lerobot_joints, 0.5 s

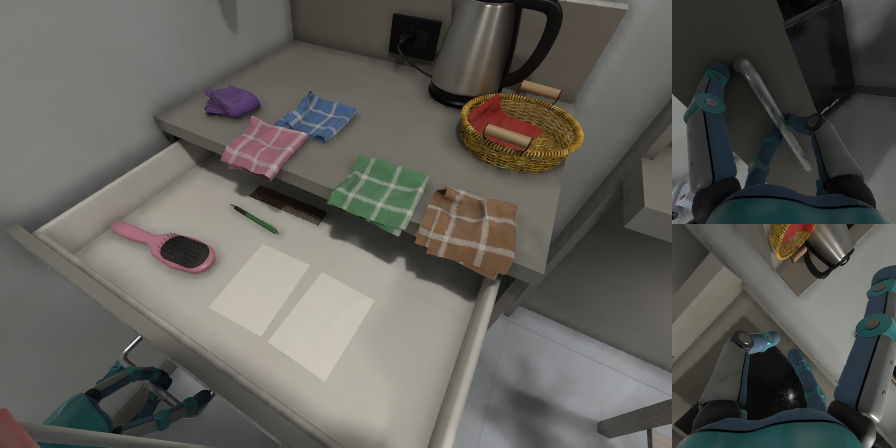R joints 4 34 -29 124 -10 -43 42, 484 -206 349, 93 25 -26, 25 7 97, 18, tips 0 -16 123, 96 0 109, 0 16 123, -96 0 108. L joints -50 -1 -2 86 -32 26 46, 129 299 35, 87 0 -50, -47 -34 -82, 0, tips 0 6 122, 75 0 121, 0 -1 119, -84 0 118. Torso joints 521. Base. Head 31 49. Camera 142 41 482, 56 34 -75, 52 -85 0
{"right_j1.pos": 4.2, "right_j2.pos": 33.8, "right_j3.pos": -28.9, "right_j4.pos": 124.3, "right_j5.pos": -10.3, "right_j6.pos": -42.6, "right_j7.pos": 42.2, "right_grip.pos": 14, "right_thumb_x.pos": 0.0, "right_thumb_y.pos": -15.5, "right_thumb_z.pos": 123.0, "right_index_x.pos": 95.9, "right_index_y.pos": 0.0, "right_index_z.pos": 108.5, "right_middle_x.pos": 0.0, "right_middle_y.pos": 15.5, "right_middle_z.pos": 122.7, "right_ring_x.pos": -96.4, "right_ring_y.pos": 0.0, "right_ring_z.pos": 108.4, "left_j1.pos": -50.0, "left_j2.pos": -1.1, "left_j3.pos": -1.7, "left_j4.pos": 85.8, "left_j5.pos": -31.9, "left_j6.pos": 25.7, "left_j7.pos": 45.9, "left_grip.pos": 0, "left_thumb_x.pos": 0.0, "left_thumb_y.pos": 5.6, "left_thumb_z.pos": 122.1, "left_index_x.pos": 75.2, "left_index_y.pos": 0.0, "left_index_z.pos": 121.5, "left_middle_x.pos": 0.0, "left_middle_y.pos": -0.6, "left_middle_z.pos": 118.6, "left_ring_x.pos": -84.2, "left_ring_y.pos": 0.0, "left_ring_z.pos": 118.1, "t1.pos": 521.2, "forward.pos": 0.0, "left.pos": 0.0, "turn_left.pos": 0.0, "pan.pos": 31.4, "tilt.pos": 48.6}

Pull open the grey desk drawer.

{"right_j1.pos": 4.2, "right_j2.pos": 33.8, "right_j3.pos": -28.9, "right_j4.pos": 124.3, "right_j5.pos": -10.3, "right_j6.pos": -42.6, "right_j7.pos": 42.2, "right_grip.pos": 14, "right_thumb_x.pos": 0.0, "right_thumb_y.pos": -15.4, "right_thumb_z.pos": 122.9, "right_index_x.pos": 96.0, "right_index_y.pos": 0.0, "right_index_z.pos": 108.4, "right_middle_x.pos": 0.0, "right_middle_y.pos": 15.4, "right_middle_z.pos": 122.7, "right_ring_x.pos": -95.6, "right_ring_y.pos": 0.0, "right_ring_z.pos": 109.2, "left_j1.pos": -50.0, "left_j2.pos": -1.0, "left_j3.pos": -1.7, "left_j4.pos": 85.9, "left_j5.pos": -31.9, "left_j6.pos": 25.6, "left_j7.pos": 46.0, "left_grip.pos": 27, "left_thumb_x.pos": 0.0, "left_thumb_y.pos": 24.7, "left_thumb_z.pos": 123.5, "left_index_x.pos": 94.3, "left_index_y.pos": 0.0, "left_index_z.pos": 109.6, "left_middle_x.pos": 0.0, "left_middle_y.pos": -23.3, "left_middle_z.pos": 122.4, "left_ring_x.pos": -93.5, "left_ring_y.pos": 0.0, "left_ring_z.pos": 110.9, "t1.pos": 521.3, "forward.pos": 0.1, "left.pos": 0.0, "turn_left.pos": 0.0, "pan.pos": 31.3, "tilt.pos": 48.5}
